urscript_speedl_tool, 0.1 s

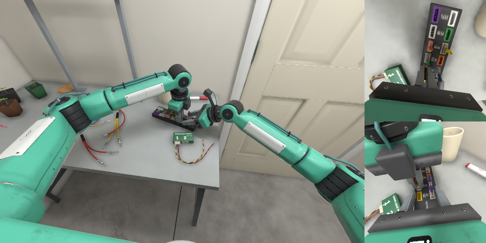R 24 496 515, -75 54 38, 45 0 90, 52. L -13 496 513, -1 100 0, 44 1 90, 6. Camera 531, 0 71 71, 100 0 0

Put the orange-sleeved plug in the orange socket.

speedl(in_tool([0.000, 0.000, 0.000, 0.00, 0.00, 0.00]), a=5) # right
rq_move(134) # right
speedl(in_tool([0.003, 0.001, -0.090, 0.00, 0.00, 0.00]), a=5) # left
rq_move(255) # left
